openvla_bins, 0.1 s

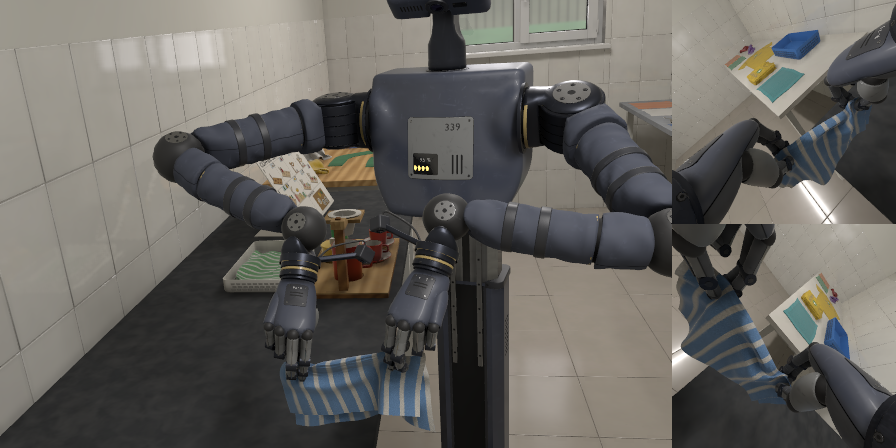R -58 226 994, -9 94 32, -5 32 -95, 0, tips 16 45 122, 22 57 125, 6 56 125, -10 43 56, -22 42 51. L 97 201 948, -5 93 37, 45 -31 84, 0, tips 20 -47 121, 24 -60 126, 7 -55 124, -10 -43 56, -22 -42 51. Base. Camera 706, -8 -95 -31

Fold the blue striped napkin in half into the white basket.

128 128 128 128 128 128 0 128 128 128 128 128 128 128 128 128 128 128 128 128 128 128 128 128 128 128 128 128 0 128 128 128 128 128 128 128 128 128 128 128 128 128 128 128 128 128 138
